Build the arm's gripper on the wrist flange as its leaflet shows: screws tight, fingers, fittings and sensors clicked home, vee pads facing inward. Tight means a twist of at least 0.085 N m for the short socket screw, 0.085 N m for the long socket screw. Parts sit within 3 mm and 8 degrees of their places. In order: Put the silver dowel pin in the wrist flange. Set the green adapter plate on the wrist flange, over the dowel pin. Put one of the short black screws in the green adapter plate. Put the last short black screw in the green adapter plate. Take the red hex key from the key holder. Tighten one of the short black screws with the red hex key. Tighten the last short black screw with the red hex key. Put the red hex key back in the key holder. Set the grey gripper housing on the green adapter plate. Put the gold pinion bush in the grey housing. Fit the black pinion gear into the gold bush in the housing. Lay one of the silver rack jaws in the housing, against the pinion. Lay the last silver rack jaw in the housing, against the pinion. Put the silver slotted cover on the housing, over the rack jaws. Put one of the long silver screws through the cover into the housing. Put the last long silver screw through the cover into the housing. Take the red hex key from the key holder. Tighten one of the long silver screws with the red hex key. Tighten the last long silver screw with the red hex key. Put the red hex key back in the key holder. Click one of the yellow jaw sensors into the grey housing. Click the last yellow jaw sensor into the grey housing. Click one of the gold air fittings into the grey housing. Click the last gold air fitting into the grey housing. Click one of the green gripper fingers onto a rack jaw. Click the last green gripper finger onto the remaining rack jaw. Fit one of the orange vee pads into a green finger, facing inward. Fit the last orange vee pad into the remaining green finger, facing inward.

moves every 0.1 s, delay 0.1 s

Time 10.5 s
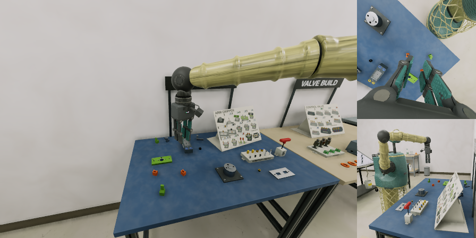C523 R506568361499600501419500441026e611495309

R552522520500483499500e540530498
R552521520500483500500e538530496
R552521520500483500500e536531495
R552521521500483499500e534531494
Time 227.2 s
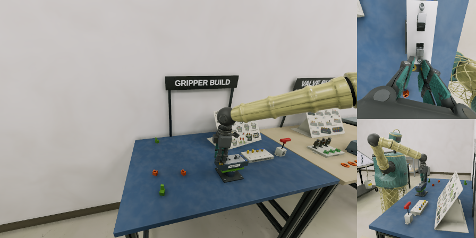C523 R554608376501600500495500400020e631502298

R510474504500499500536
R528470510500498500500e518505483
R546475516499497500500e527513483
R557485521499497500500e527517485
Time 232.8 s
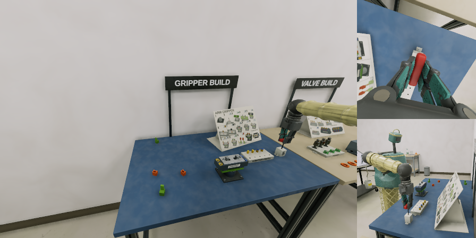C523 R677609421500600500520500402019e654538303

hold
R499499500
hold
R499499500
hold
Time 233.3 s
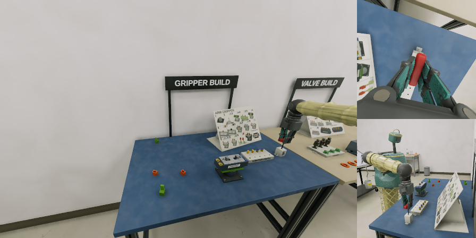C523 R677610421500600500520500402019e654538304

R499492500
R499481500
R498471500e498494498
R498466499
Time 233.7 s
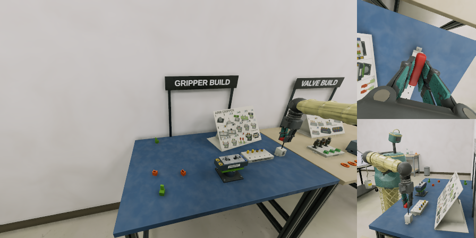C523 R677604421500600500520500402019e653537303

R489466496500496500500
R473467489500491500500
R460471482500488500500
R451477478500485500500e508486475
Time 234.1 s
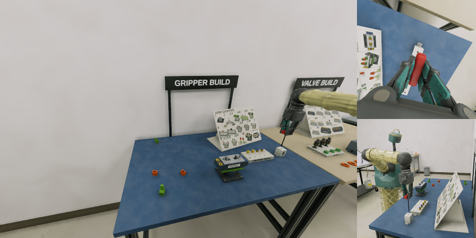C523 R671592418500600500527500404019e653531299

R447483477499483500500e508490477
R446488478499483501500e507492480
R445489477499483501500e505492483
R445490476499482501500e504493485
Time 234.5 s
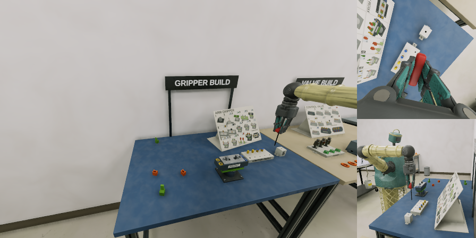C523 R649584409501600501549500413019e656526288

R445489477499482501500e502494488
R444489477499483501500e500493491
R445490477499483501500e499493493
R444490477499482501500e497492496
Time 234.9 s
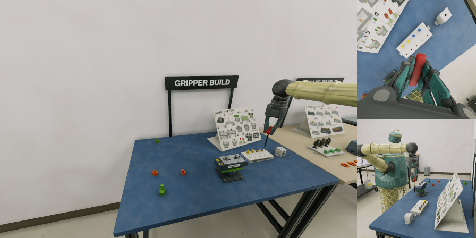C523 R625579399501600501570500429019e657522283

R443491477499482501500e495491498
R444492477499483501500e494491500
R446495477499483501500
R448499479499484501500
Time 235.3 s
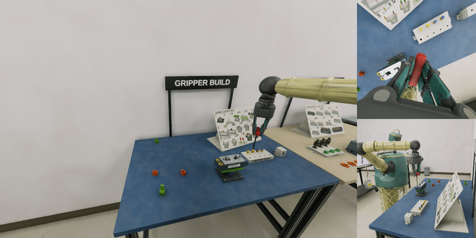C523 R601575389501600501587499450019e655518281

R459504484500487501500
R474511490500492501500
R488513495499496502500
R496511498
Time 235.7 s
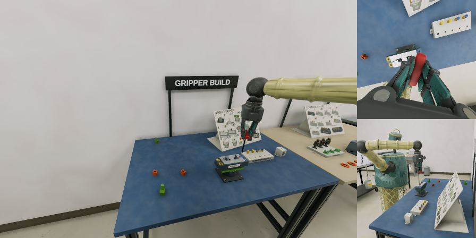C523 R584578381501600501595499468019e653515283

R499506500
hold
hold
R499500499
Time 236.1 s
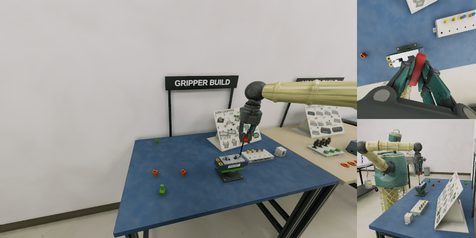C523 R583580381500600500595500469019e653516283

hold
hold
R500499500
hold
hold
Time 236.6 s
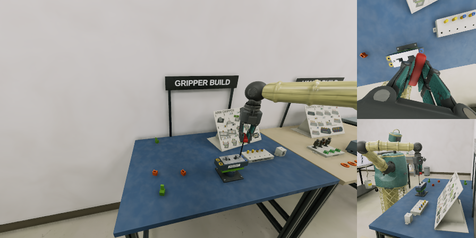C523 R583580381500600500595500469019e653516283

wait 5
R499500499
R499500498
R499501499
R499502500
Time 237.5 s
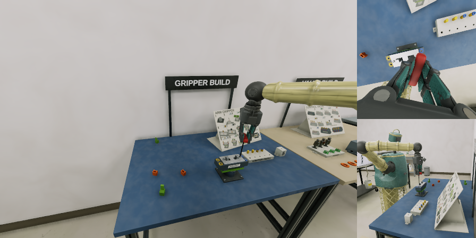C523 R583581381500600500595500469019e653516283

R499503500
R499503500
R500503500
hold
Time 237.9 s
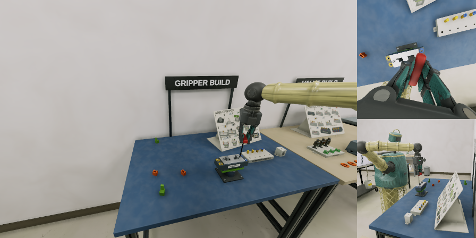C523 R583582381500600500595500469019e653516284

hold
hold
R499501500501513499500e499498499
R500501499501528499500
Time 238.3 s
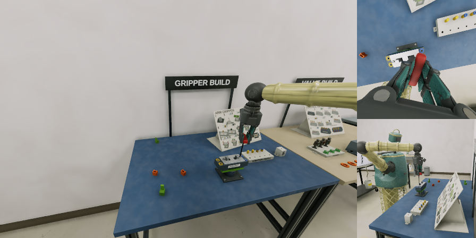C523 R583582381500600500592500461019e653516283

R500501499500540499500
R500501500500549499500e489482496
R499501500499553498500
R499501499499553499500
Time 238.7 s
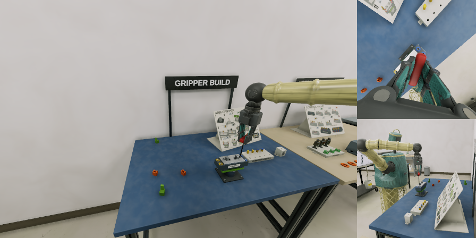C523 R583582381499600501554501416019e651512281

R500501499499553499500e482477495
R500501499499554499500
R499500499498555499500e476473496
R499500499498556499500
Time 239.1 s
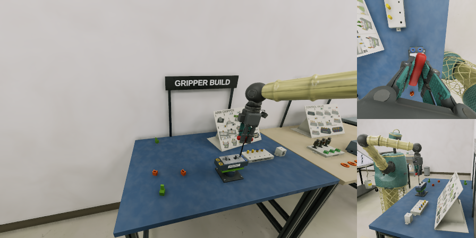C523 R583582381499600501465501406019e641498278

R499500498498556499500e470471496
R499500498498556499500
R498500499498556499500e463470498
R499500498498556499500
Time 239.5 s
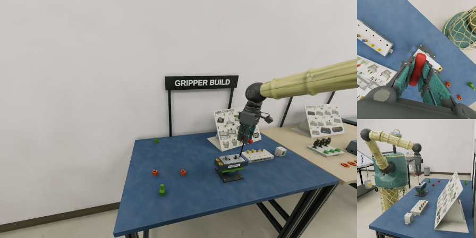C523 R583582381499600502411500455019e631489276

R499500498498557500500e457471499
R498500498498556500500
R498500499497556500500e450475503
R498500499497556500500
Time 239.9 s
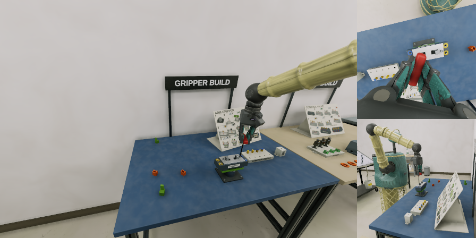C523 R583582381500600502412499548019e608474274

R498499498498556500500e447479504
R498499498498556500500
R498499498499556500500e444486506
R497499498499556500500
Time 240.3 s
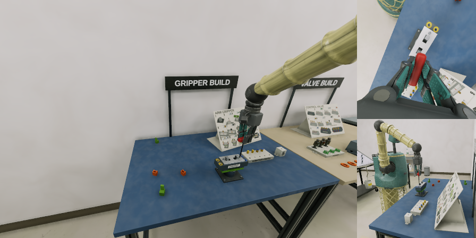C523 R583582380499600501480499598019e584466275

R497499499499551500500
R498499499499542500500e456496508
R498499499499527500500
R499499499499511500500
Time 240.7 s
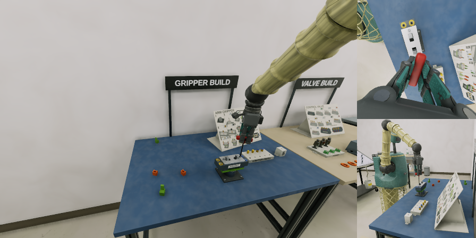C523 R583582380500600501538499593019e568463277

hold
hold
R499496499499496501500
R499493499499491501500
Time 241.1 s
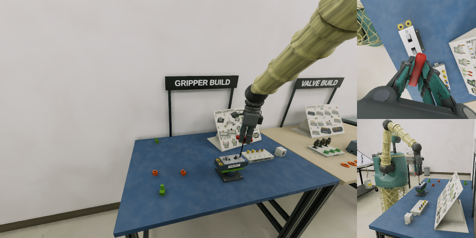C523 R583582380500600501542499591019e564463278

R499494499499482500500
R500497499499472500500e530502495
R500499500500460500500
R500500499500449501500e554509493
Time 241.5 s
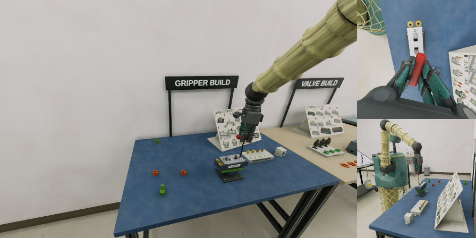C523 R583580380500600500499500600019e578464275

R499500499500445501500
R499500499500443501500e558517496
R499501499500444500500
R500501499500444500500e553523500
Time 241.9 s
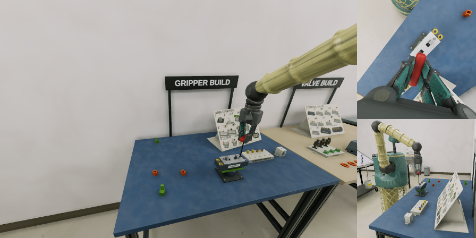C523 R583580380500600500430500572019e597469273

R500500500500444500500
R501500500500444501500e548528502
R500500500500443501500
R500500500500444500500e542530505
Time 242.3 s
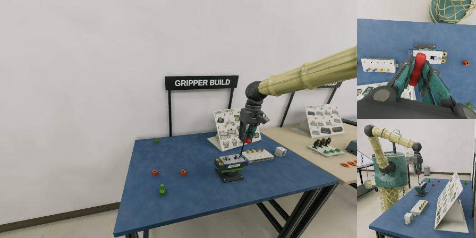C523 R583580380500600500400500493019e619479274

R500500500500444500500
R500501500500444501500
R500500501500443501500e531531507
R500500501500443500500
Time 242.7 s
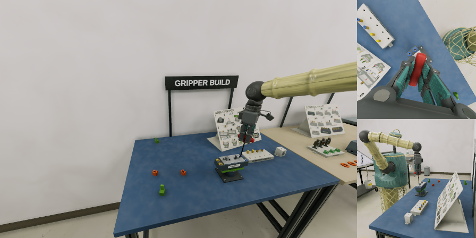C523 R583580380500600500441500419019e636493276

R500500501500444500500e523528508
R499500501500445501500
R499500501500446501500
R499500501500446500500e516523507
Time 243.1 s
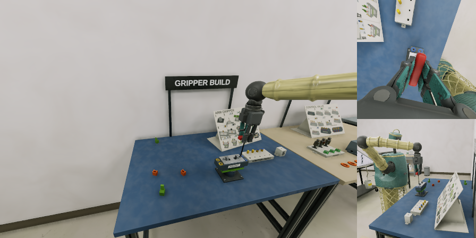C523 R584580380500600500532500405019e648507280

R498500501500446500500
R499500501500448501500
R499500501500448501500
R499500501500448501500e510519506
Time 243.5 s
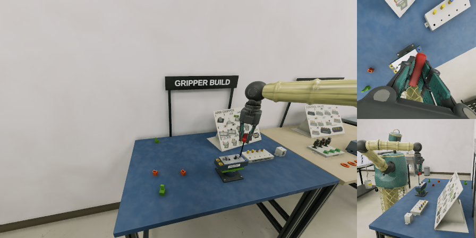C523 R583580381500600500591500458019e653516283

R498500501500452501500
R499500501500460500500
R499499500500471500500
R499499499500486500500
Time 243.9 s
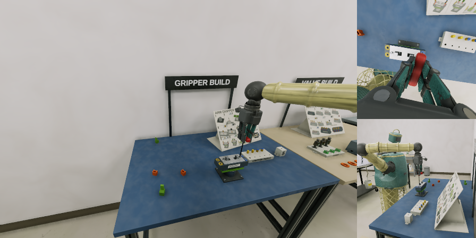C523 R583580381500600500599500514019e655520285

hold
hold
R499499500
R499500500
R499502500
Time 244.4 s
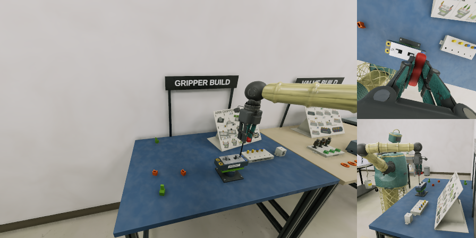C523 R583580381500600500598500520019e655521285

R499503500
R499503500501499500500
R499503500501503500500
R499502500500511501500e502502499
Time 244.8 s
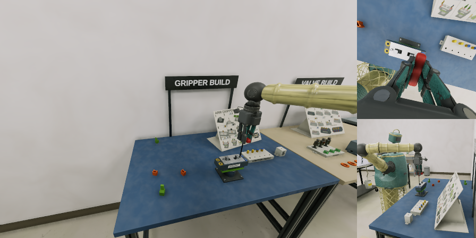C523 R583582381500600500598500519019e655521285

R500501500500523500500
R500501499500538500500
R499501499501549500500e494487494
R499501499500552499500
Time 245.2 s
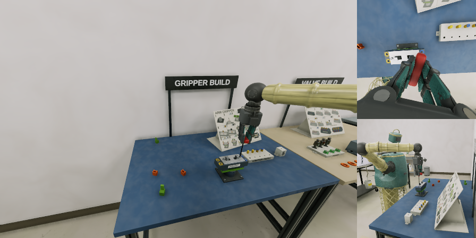C523 R583582381500600501594500466019e654518284

R499501499499553500500e490483495
R499501499500554500500
R499501498500553499500e488480494
R499501498499553500500
